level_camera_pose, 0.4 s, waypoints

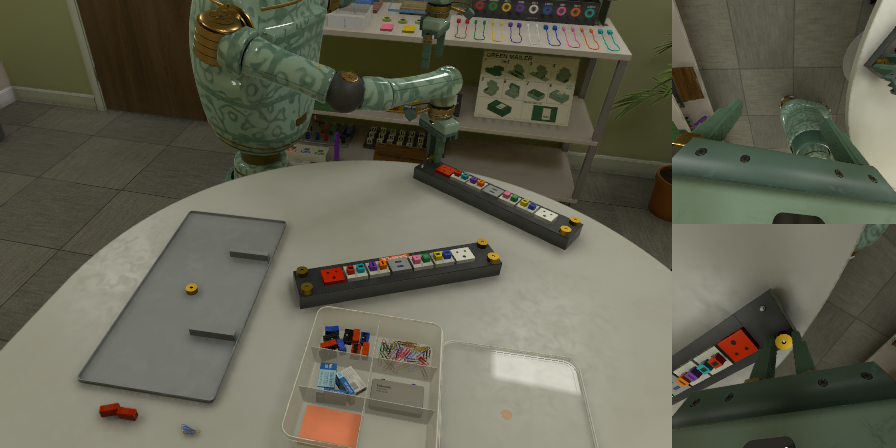R 277 711 1249, -1 100 1, -46 -1 89, 22. L 288 530 1506, 0 100 0, -46 0 -89, 110. Base. Camera 763, 1 61 80, 100 -1 0
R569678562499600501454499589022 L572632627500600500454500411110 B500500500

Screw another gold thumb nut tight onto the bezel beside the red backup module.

R569678562499600501426499568037
